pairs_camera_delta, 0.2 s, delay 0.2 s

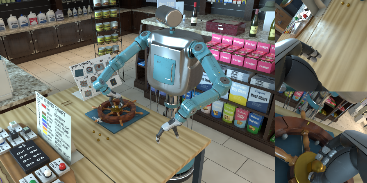R -153 106 1781, 3 89 46, 99 -8 9, 27, tips 15 26 124, 21 67 125, 4 68 126. L 168 262 1362, 3 88 47, 97 -14 20, 96, tips 15 11 123, 21 -104 125, 4 -104 125. Base. Camera 991, -3 -88 -47

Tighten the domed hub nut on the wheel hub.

R: position x=+0 y=+0 z=+0 rotation rx=+1.1 ry=+29.0 rz=+15.4 grip=-17 thumb thumb_x=+1 thumb_y=+17 thumb_z=-5 index index_x=-1 index_y=-15 index_z=-4 middle middle_x=+0 middle_y=-6 middle_z=-2 | L: position x=+0 y=+0 z=+0 thumb thumb_x=+0 thumb_y=+0 thumb_z=+0 index index_x=+0 index_y=-1 index_z=+0 middle middle_x=+0 middle_y=+0 middle_z=+0
